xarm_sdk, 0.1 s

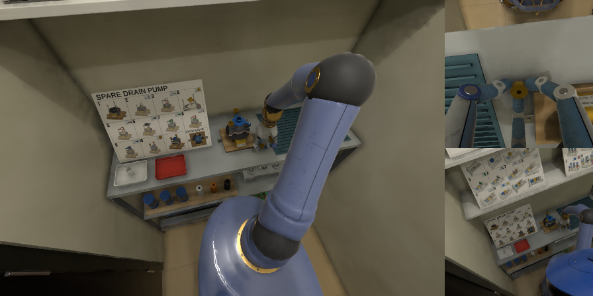R 450 -133 22, 0 0 -100, 55 83 0, 23, tips 0 -20 146, 17 9 146, -17 9 147. Base. Head -11 55. Camera 11 138 674, 57 -11 -81, -18 -98 0
arm.set_servo_cartesian([449.6, -133.2, 22.2, -179.9, -0.1, 146.6])
arm.set_gripper_position(137)
arm.move_thumb(0.0, -19.9, 145.9)
arm.move_index(17.0, 9.2, 146.3)
arm.move_middle(-16.9, 8.9, 146.6)
base.move(0.0, 0.0, 0.0)
head.move(-10.6, 54.6)

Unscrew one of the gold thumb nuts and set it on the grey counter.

arm.set_servo_cartesian([449.7, -133.2, 22.0, -179.9, -0.2, 146.7])
arm.set_gripper_position(160)
arm.move_thumb(0.0, -22.9, 145.9)
arm.move_index(18.5, 10.1, 146.3)
arm.move_middle(-18.9, 9.9, 146.6)
base.move(0.1, -0.2, 0.0)
